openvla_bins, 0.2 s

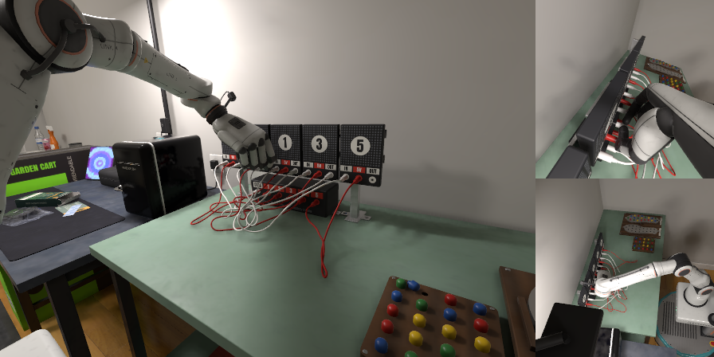R -24 -25 794, 23 82 53, 79 16 -59, 0, tips 26 53 155, 26 79 156, 9 64 90, -15 61 81, -31 59 73. Base. Camera 1097, -6 -96 -28

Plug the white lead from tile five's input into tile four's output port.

129 128 129 128 128 128 0 128 128 128 128 128 128 128 128 128 128 128 128 128 128 128 128 128 128
